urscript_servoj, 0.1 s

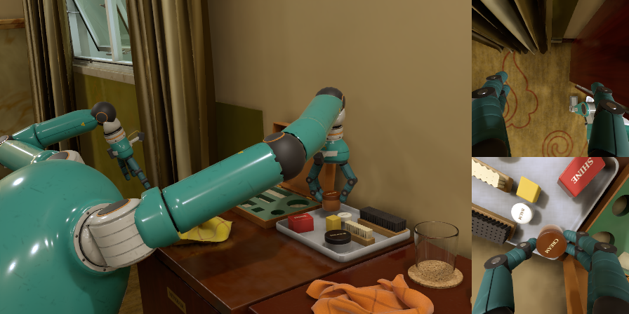R joints 139 48 -85 55 105 -99 -83, 666 -139 66, 1 1 -100, -51 86 0, 38, tips 0 -28 145, 12 28 146, -12 27 146. L joints 146 141 -88 139 -79 88 -60, 358 421 42, 33 0 -94, 1 -100 0, 126, tips 0 75 145, 12 -74 147, -12 -74 147. Torso joints 241. Base. Camera -139 -1131 520, 46 85 -26, 87 -50 -7
servoj([2.4345, 0.8304, -1.4796, 0.9533, 1.8281, -1.7217, -1.4482]) # right
rq_move(178) # right
set_thumb([0.000, -0.028, 0.145]) # right
set_index([0.012, 0.028, 0.146]) # right
set_middle([-0.012, 0.027, 0.146]) # right
servoj([2.5452, 2.4560, -1.5280, 2.4205, -1.3842, 1.5395, -1.0480]) # left
rq_move(0) # left
set_thumb([0.000, 0.075, 0.145]) # left
set_index([0.012, -0.074, 0.147]) # left
set_middle([-0.012, -0.074, 0.147]) # left
set_torso([0.241])
set_base([0.000, 0.000, 0.0000])

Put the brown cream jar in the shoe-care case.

servoj([2.4763, 0.8147, -1.4790, 0.9618, 1.8501, -1.7515, -1.3907]) # right
rq_move(208) # right
set_thumb([0.000, -0.014, 0.141]) # right
set_index([0.012, 0.018, 0.143]) # right
set_middle([-0.012, 0.018, 0.143]) # right
servoj([2.5459, 2.4566, -1.5263, 2.4200, -1.3828, 1.5409, -1.0487]) # left
set_base([0.000, 0.000, -0.0005])
